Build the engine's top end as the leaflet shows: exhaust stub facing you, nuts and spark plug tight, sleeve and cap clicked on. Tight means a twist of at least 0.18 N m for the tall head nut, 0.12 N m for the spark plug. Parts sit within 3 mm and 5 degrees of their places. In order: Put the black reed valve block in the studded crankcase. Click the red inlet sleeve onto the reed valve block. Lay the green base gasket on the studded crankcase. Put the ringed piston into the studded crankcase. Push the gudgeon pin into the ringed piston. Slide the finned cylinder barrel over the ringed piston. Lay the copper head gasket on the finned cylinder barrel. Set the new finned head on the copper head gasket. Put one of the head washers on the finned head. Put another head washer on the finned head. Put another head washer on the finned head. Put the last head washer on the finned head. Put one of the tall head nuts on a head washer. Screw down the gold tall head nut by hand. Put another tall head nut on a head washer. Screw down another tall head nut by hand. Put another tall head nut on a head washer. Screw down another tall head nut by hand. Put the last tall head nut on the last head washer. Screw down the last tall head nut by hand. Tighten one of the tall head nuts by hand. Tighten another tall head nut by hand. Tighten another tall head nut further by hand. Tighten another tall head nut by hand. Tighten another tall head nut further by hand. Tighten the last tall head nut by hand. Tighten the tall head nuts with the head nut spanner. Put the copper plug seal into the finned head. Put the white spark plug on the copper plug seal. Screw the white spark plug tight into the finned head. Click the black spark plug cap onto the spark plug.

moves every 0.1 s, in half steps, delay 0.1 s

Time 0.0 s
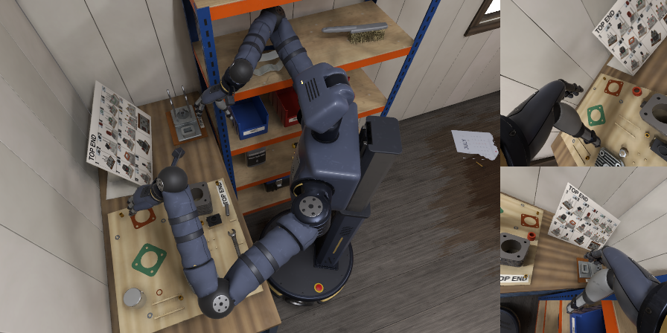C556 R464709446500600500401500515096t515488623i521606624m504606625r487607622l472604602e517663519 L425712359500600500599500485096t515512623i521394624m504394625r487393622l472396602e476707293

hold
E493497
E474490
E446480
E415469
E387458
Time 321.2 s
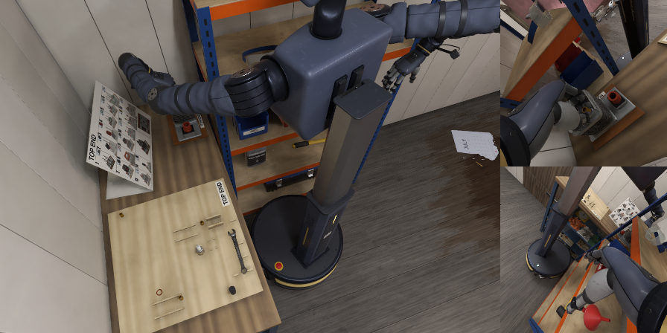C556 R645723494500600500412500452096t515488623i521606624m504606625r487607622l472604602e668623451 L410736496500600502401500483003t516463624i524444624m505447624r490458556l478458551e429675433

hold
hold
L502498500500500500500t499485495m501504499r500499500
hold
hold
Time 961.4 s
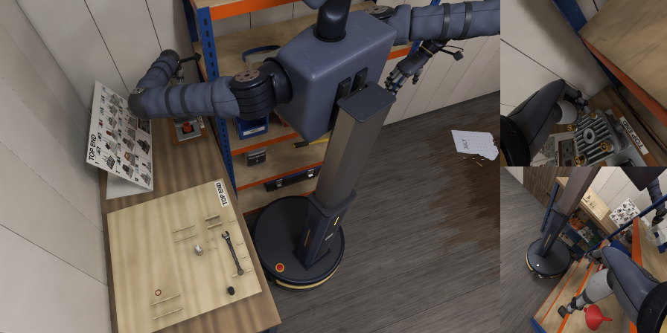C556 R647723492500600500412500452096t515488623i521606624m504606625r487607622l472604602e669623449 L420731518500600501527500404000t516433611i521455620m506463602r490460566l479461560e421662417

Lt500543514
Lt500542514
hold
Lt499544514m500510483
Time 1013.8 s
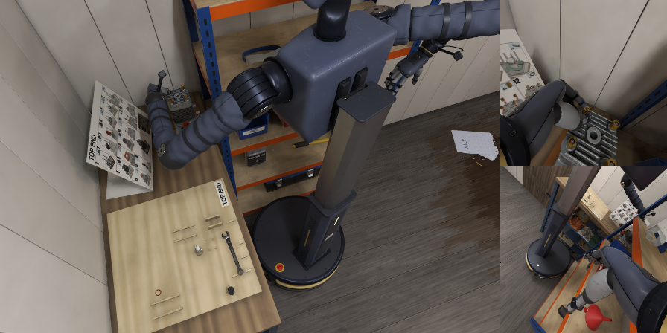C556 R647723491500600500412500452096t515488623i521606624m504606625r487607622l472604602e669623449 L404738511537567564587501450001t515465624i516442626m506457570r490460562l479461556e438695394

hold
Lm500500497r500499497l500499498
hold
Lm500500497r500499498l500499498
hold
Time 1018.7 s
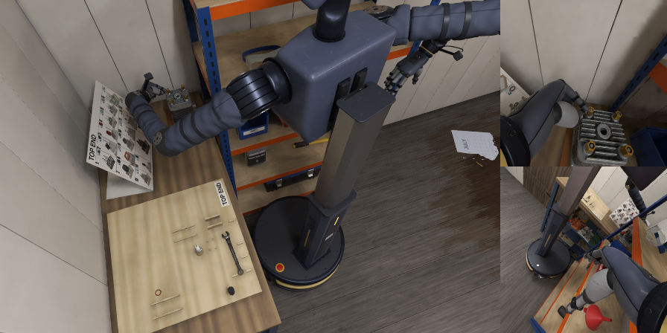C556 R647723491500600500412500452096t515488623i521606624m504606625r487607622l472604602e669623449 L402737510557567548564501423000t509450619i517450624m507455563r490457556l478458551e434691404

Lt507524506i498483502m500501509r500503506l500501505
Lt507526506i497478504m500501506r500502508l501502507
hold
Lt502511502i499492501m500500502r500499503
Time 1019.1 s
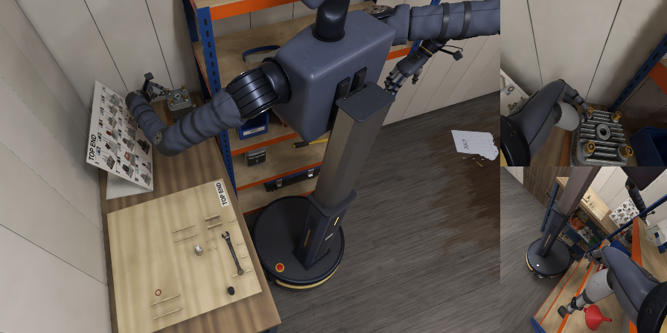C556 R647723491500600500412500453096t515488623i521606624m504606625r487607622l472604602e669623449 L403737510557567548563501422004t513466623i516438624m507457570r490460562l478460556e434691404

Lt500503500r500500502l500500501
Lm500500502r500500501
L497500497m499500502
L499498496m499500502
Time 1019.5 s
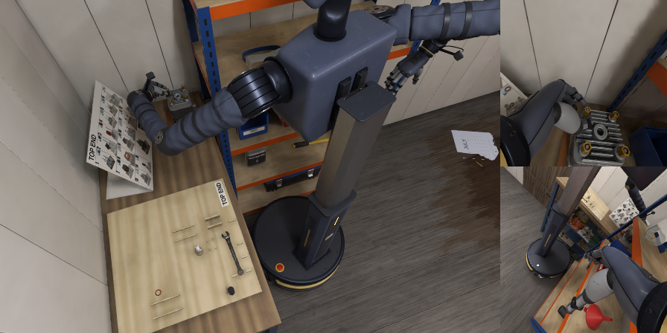C556 R647723492500600500412500453096t515488623i521606624m504606625r487607622l472604602e669623449 L403737511557567547563501422017t515475624i515431625m507457572r490460566l479461560e434692404

hold
hold
hold
L500502502
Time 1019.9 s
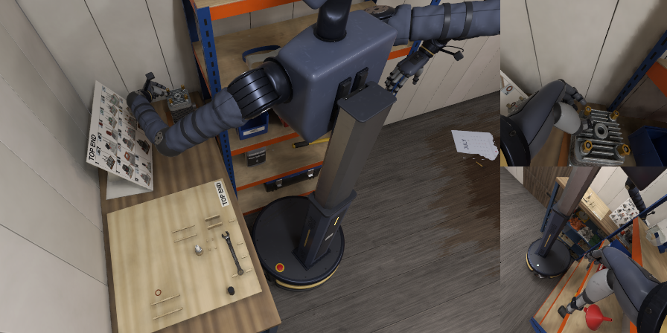C556 R647723491500600500412500452096t515488623i521606624m504606625r487607622l472604602e669623449 L403737510557567548563501423017t515475624i515430625m506457574r490460566l479461560e434692404

hold
R500500498
hold
hold
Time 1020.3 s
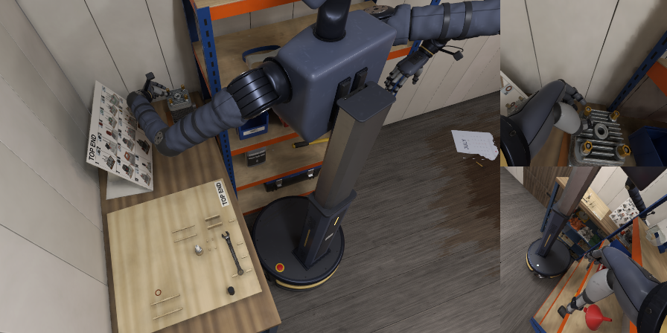C556 R647723491500600500412500452096t515488623i521606624m504606625r487607622l472604602e669623449 L403737511557567548563501423017t515475624i515430625m506457574r490460566l479461560e434692404

hold
hold
L498500499
L498500499500502498500
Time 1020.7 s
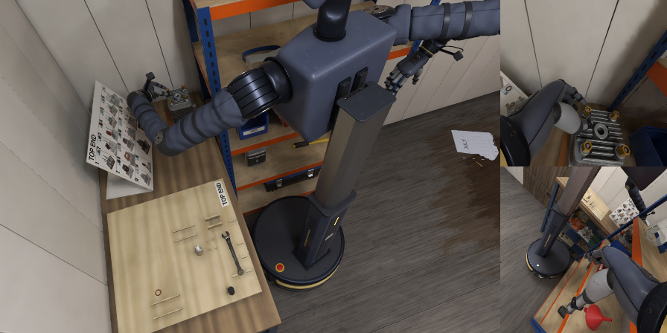C556 R647723491500600500412500452096t515488623i521606624m504606625r487607622l472604602e669623449 L403737511557567548563501423017t515475624i515430625m506457574r490460566l479461560e434692404

hold
hold
L506482499
L509466496498498500500
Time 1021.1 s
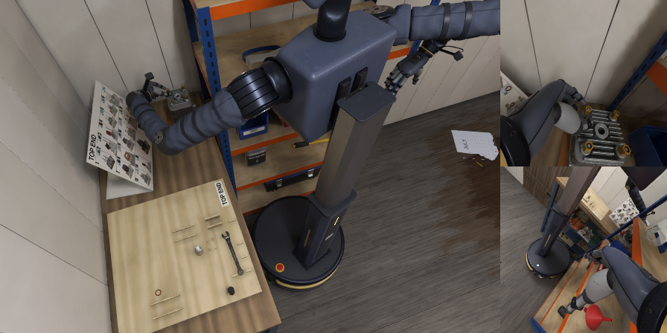C556 R647723491500600500412500452096t515488623i521606624m504606625r487607622l472604602e669623449 L403737511558567547563500422017t515475624i515430625m506457574r490460566l479461560e434692405

L513472476498486500500
L519486457500474500500
L526498445500468500500
L526500445500468500500
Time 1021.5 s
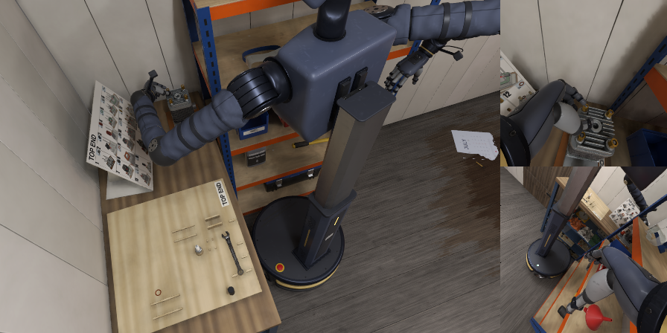C556 R647723491500600500412500452096t515488623i521606624m504606625r487607622l472604602e669623449 L406732505551568553572500431017t515475624i515430625m506457574r490460566l479461560e433689393

L525508455501474498500
L518516471501482498500
L509524486500490498500
L503524495
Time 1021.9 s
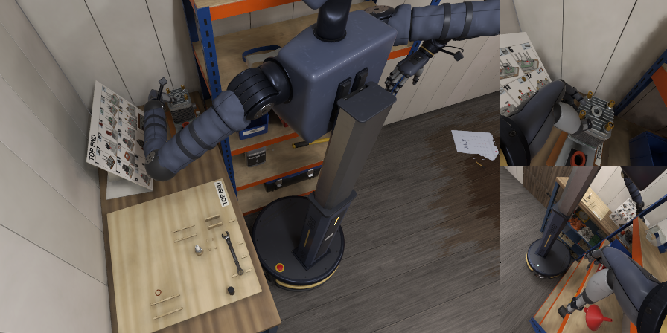C556 R647723491500600500412500452096t515488623i521606624m504606625r487607622l472604602e669623449 L411734496541567562583500444017t515475624i515430625m506457574r490460566l479461560e434685378

L500516500500500500500
hold
hold
hold
hold
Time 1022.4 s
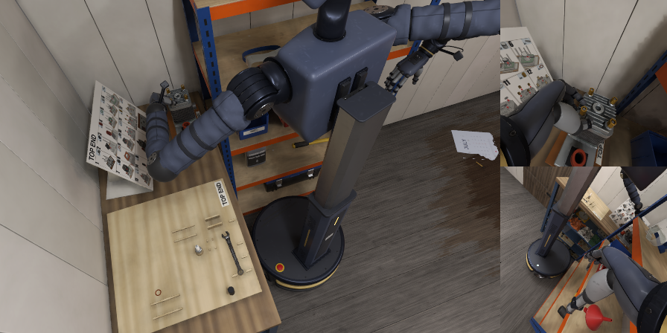C556 R647723491500600500412500452096t515488623i521606624m504606625r487607622l472604602e669623449 L411737496541567562583500445017t515475624i515430625m506457574r490460566l479461560e435687378

hold
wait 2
L500500500e512518499
Le525534500
Le531540503
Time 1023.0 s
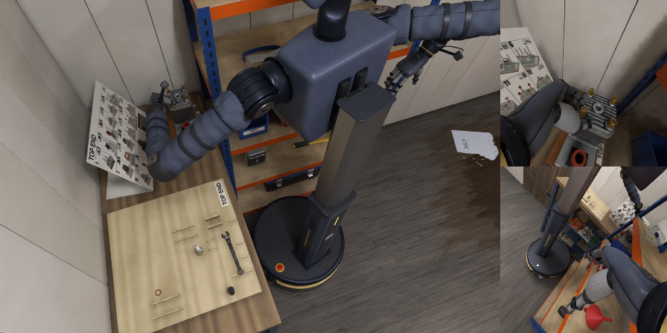C556 R647723491500600500412500452096t515488623i521606624m504606625r487607622l472604602e669623449 L411737496541567562583500445017t515475624i515430625m506457574r490460566l479461560e436688378

Le534540504
Le537540508
Le528532508
hold
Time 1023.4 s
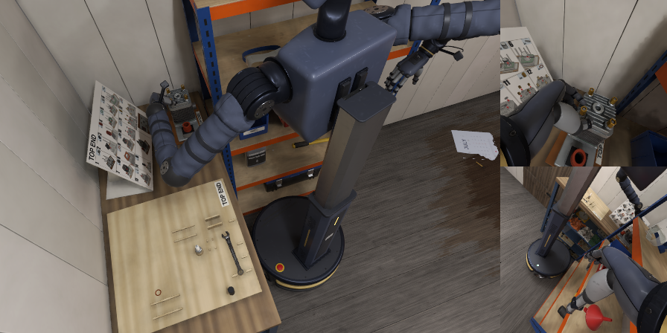C556 R647723491500600500412500453096t515488623i521606624m504606625r487607622l472604602e669623449 L411737496541567562583500445017t515475624i515430625m506457574r490460566l479461560e443697379

hold
hold
hold
L495500497500492500500
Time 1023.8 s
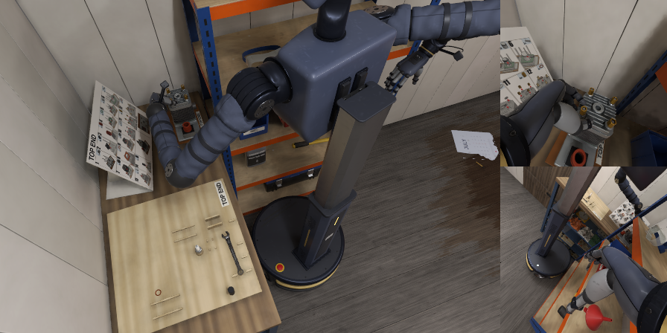C556 R647723491500600500412500452096t515488623i521606624m504606625r487607622l472604602e669623449 L411737496541567562583500445017t515475624i515430625m506457574r490460566l479461560e444699380

L492502494500484500500
L495502495
L500502498502496500500
L498500500
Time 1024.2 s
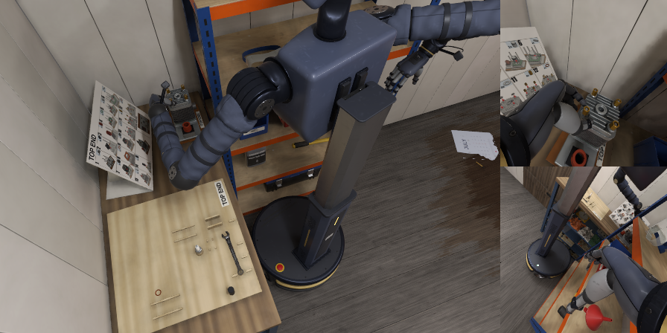C556 R647723491500600500412500452096t515488623i521606624m504606625r487607622l472604602e669623449 L410737495536567565587500451017t515475624i515430625m506457574r490460566l479461560e447701379

L500500500500500500500
L500500500
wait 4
L502500501
hold
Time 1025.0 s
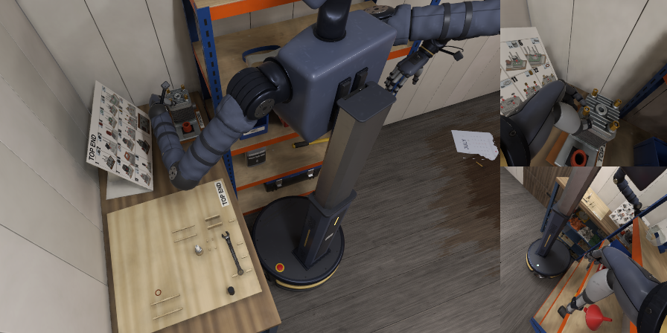C556 R647723491500600500412500452096t515488623i521606624m504606625r487607622l472604602e669623449 L410738495536567565587500451017t515475624i515430625m506457574r490460566l479461560e447701379

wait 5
Lt500496500i500505500
hold
Lt500496500i500505500
Lt500496500i500506500
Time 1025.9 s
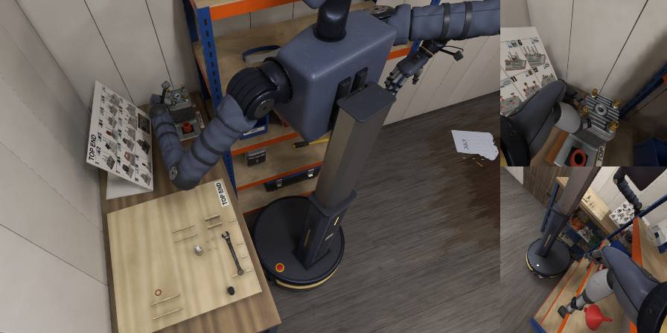C556 R647723491500600500412500452096t515488623i521606624m504606625r487607622l472604602e669623449 L410738496536567565587500451012t515473624i515434626m506457574r490460566l479461560e447701379

hold
Lt500497500i500506500
Lt500497500i501506500
Lt500497500i500501499
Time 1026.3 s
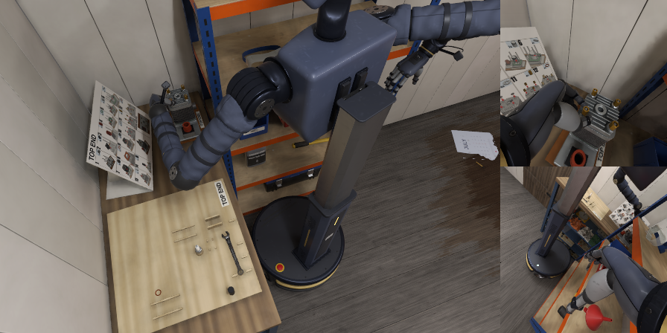C556 R647723491500600500412500452096t515488623i521606624m504606625r487607622l472604602e669623449 L410738496536567565587500451006t515469624i516439626m506457574r490460566l479461560e447701379

Lt500496500
Lt500496500i500500499
Lt500499499i501504499
Lt500496498i501509498m500500498r500500498l500500499
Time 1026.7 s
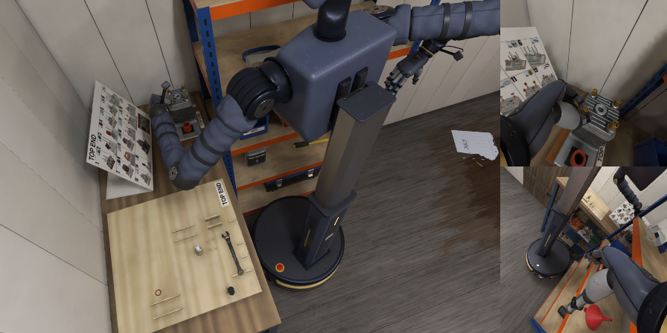C556 R647723491500600500412500452096t515488623i521606624m504606625r487607622l472604602e669623449 L410738496536567565587500451002t515466624i516440625m506457574r490460566l479461560e447701379

Lt501492497i502512496m500500497r500500497l501500497
Lm500500497r500500497
Li501510497m500500497r500500497l501499497
Lm501500497r500500497
Lm501500497r500500497l500500498
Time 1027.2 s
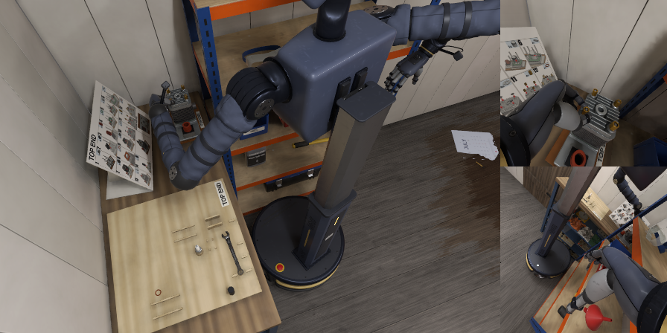C556 R647723491500600500412500452096t515488623i521606624m504606625r487607622l472604602e669623449 L410738496536567565587500451001t516465624i516442625m506456570r490460562l479460556e447701379

Lm500500497r500500497l500500498
hold
Lt500492498m500500497r500499497l500499498
hold
Lt501482494i503519492m500499498r500499499l500499499
Lt503470486i506531484r500498500
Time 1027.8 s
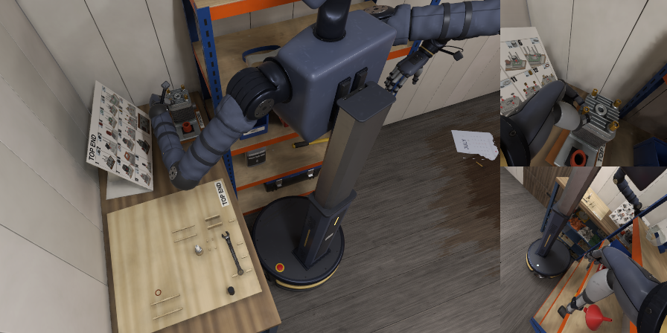C556 R647723491500600500412500452096t515488623i521606624m504606625r487607622l472604602e669623449 L410738496536567565587500451001t515465624i516442625m507456565r490459557l478459552e447701379

Lt505464480i508538477m500499499r500498499
Lt505464480m500500499l500499499
Lm500500498
Lt504466481
Li507536477
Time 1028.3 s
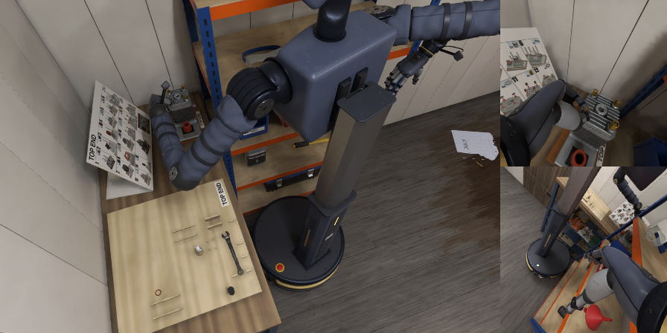C556 R647723491500600500412500452096t515488623i521606624m504606625r487607622l472604602e669623449 L410737495536567565587500451000t517461622i517444625m507455564r491457557l477458551e447701379

Lr499499499
Lt503467482
L499502504
hold
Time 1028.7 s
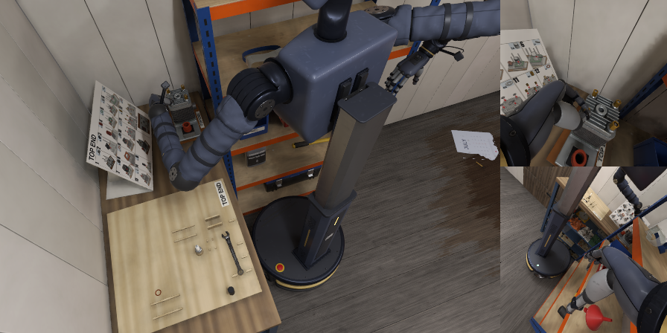C556 R647723491500600500412500452096t515488623i521606624m504606625r487607622l472604602e669623449 L410737495536567565587501451000t518460622i517444625m507455563r490457556l477458551e447701379

Li507537477l501500500
Lt502466481
Lt499475485
Lt496481489
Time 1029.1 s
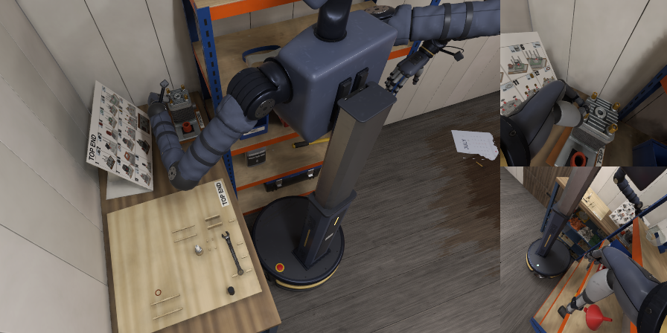C556 R647723491500600500412500453096t515488623i521606624m504606625r487607622l472604602e669623449 L409735495536566566587501451000t528442614i517449623m507455563r490457556l477458551e446700379

Lt491492497i507531480
L511514493t489498501i506528482
Lt490505505i505521487m499500501r500501501l501501501
Lt485523513i500501498m499501505r500502505l501501503
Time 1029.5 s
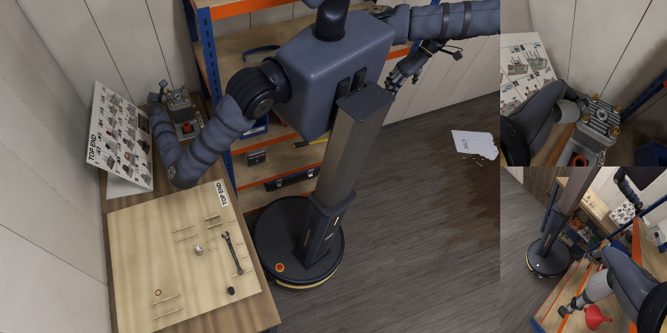C556 R647723491500600500412500453096t515488623i521606624m504606625r487607622l472604602e669623449 L408735496535566566588502452000t533432608i518454622m507455563r490457556l477458551e446700379

Lt483537516i498482503m500503507r500504507l502503506
Lt483539513i497478503m500501506r500502507l502502506
Li497476504m500500502r500501506
Lt496513502i498481502m500500502
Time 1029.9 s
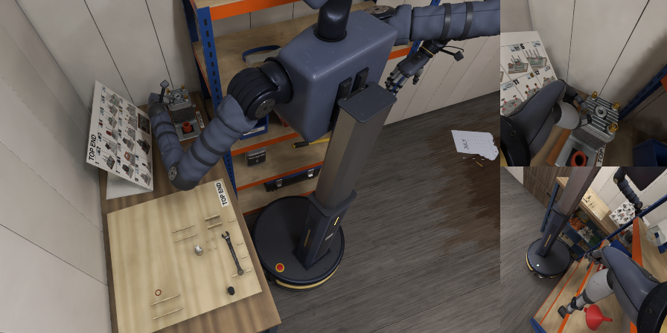C556 R648723491500600500412500452096t515488623i521606624m504606625r487607622l472604602e669623449 L410736495536567565587500451008t518469623i516436624m506456570r490460564l478461558e447700379

Lt498504501i500496501m500500502l500500501
Li500503500m500500502
L502498500t499500500i500505500m500500503
hold
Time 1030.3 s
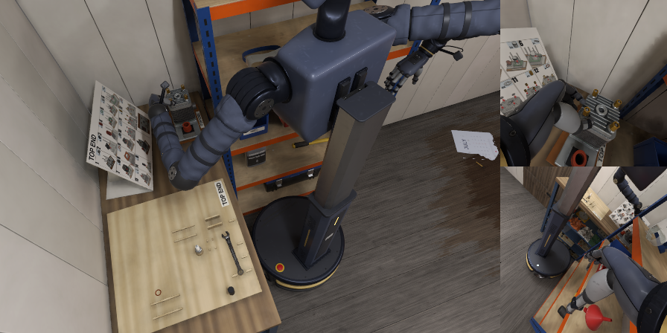C556 R647723491500600500412500452096t515488623i521606624m504606625r487607622l472604602e669623448 L409737495536567565587500451019t515476625i515428626m507457572r490460566l478461559e447701379

Li500502500
hold
hold
hold
hold
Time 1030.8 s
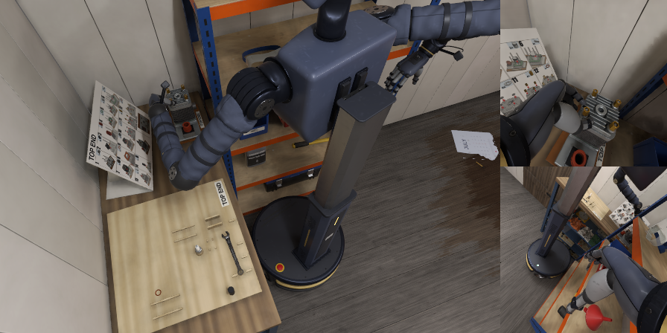C556 R647723491500600500412500452096t515488623i521606624m504606625r487607622l472604602e669623449 L410737495536567565587500451017t515476625i515430626m507457574r490460566l478461559e447701379

L502504501
L503508505
L503506503
L500502502
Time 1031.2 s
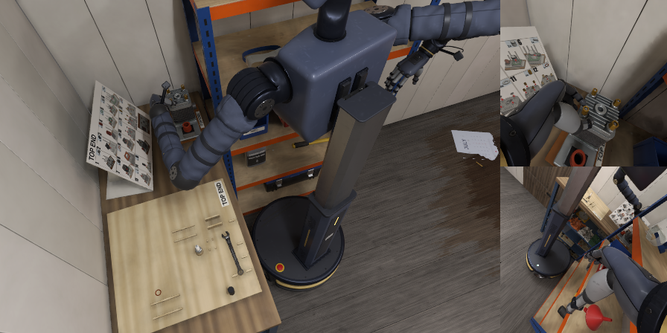C556 R647723491500600500412500452096t515488623i521606624m504606625r487607622l472604602e669623449 L410738496536567565587500451017t515476625i515431626m507457574r490460566l478461559e447701379

hold
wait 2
L500498498
L497496497
L497498497498500500500
